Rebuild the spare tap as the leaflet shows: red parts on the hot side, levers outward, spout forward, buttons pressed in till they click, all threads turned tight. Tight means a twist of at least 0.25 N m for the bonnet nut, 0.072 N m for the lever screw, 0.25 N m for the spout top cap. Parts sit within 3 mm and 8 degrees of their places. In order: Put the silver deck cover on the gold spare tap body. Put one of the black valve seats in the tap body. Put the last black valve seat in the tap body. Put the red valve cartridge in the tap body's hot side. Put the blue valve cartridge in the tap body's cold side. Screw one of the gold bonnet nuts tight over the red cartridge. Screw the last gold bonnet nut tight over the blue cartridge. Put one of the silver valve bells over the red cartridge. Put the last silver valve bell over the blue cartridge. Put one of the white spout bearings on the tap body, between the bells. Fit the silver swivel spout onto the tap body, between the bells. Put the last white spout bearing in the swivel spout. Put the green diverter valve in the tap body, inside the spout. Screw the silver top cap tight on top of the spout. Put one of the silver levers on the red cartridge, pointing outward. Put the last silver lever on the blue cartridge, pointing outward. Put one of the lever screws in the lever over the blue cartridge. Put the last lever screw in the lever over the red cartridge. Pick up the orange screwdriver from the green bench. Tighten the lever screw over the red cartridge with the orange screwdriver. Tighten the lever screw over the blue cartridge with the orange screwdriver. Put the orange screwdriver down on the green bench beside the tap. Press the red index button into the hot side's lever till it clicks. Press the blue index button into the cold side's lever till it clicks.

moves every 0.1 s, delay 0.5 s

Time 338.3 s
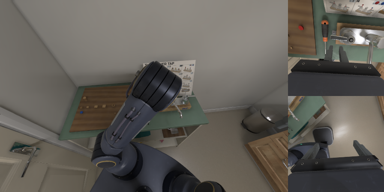C552 R616577274500600500590500457110e572534211 L516649354500600504599499510026e504543290 E525552

L498518499501500500500
L499509499
hold
hold
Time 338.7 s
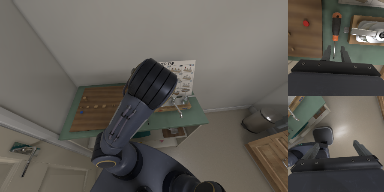C552 R616577274500600500590500457110e572534212 L506661348499600508600500509030e504543294 E525552

hold
L500503497497500499500
L501508494493499499500
L500512494493499499500
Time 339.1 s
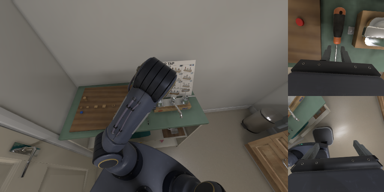C552 R616577274500600500590500457110e572534211 L504673347499599510600500509030e506547301 E525552

L500513496495500499500
L499511497
L499509499499500500500
hold
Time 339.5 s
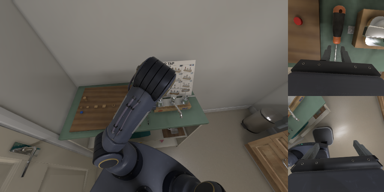C552 R616577274500600500590500457110e572534211 L505674346500600507600500509030e505548302 E525552

L500501499
hold
L499500500500500500470
hold
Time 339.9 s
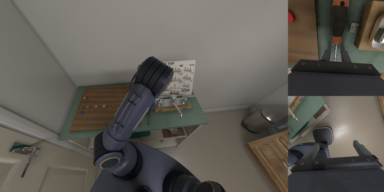C552 R616577274500600500590500457110e572534211 L505680345500600501600500510030e506551308 E525552

hold
L499499499
hold
hold
